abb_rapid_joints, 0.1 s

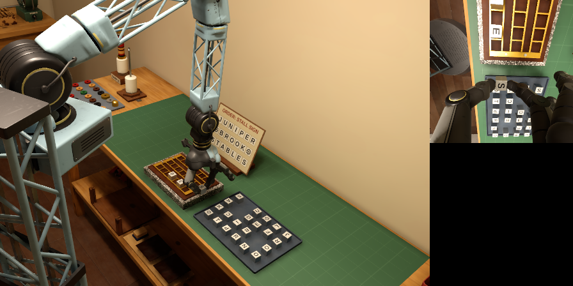R joints 27 62 1 121 5 -6 -7, 498 -219 105, 4 -2 -100, 91 -42 4, 20, tips 0 -23 176, 30 110 167, 0 20 178, -30 111 168. Torso joints 856. Camera -579 -743 1094, 76 34 -56, 44 -90 5
MoveAbsJ [27.1,61.7,0.6,121.4,4.7,-5.6,-6.9], vmax, fine, tool0;
g_MoveTo 20.1;
Set_thumb [0.0,-23.3,175.9];
Set_index [30.3,110.3,167.1];
Set_middle [0.0,20.0,178.2];
Set_ring [-30.3,110.5,168.0];
Set_torso [855.8];

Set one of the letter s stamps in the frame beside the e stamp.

MoveAbsJ [22.2,62.3,1.7,121.9,13.3,-6.7,-10.1], vmax, fine, tool0;
g_MoveTo 5.4;
Set_thumb [0.0,-18.8,174.3];
Set_index [30.3,110.4,167.1];
Set_middle [0.0,14.5,176.5];
Set_ring [-30.3,110.4,168.1];
Set_torso [856.7];
